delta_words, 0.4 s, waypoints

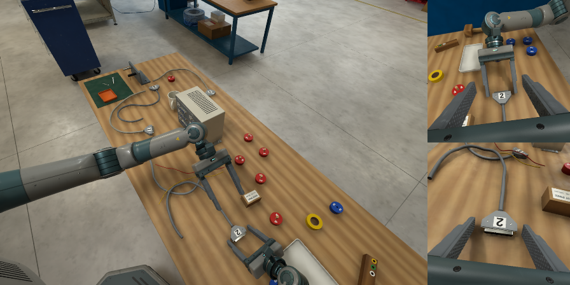R 140 860 226, -45 62 65, 82 0 57, 92. L 83 675 299, 47 57 -67, -82 0 -57, 90. Camera 878, 3 77 63, 100 -4 0

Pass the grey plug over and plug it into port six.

R right 1 up 1 tipaway 0 close 33 L tipaway 0
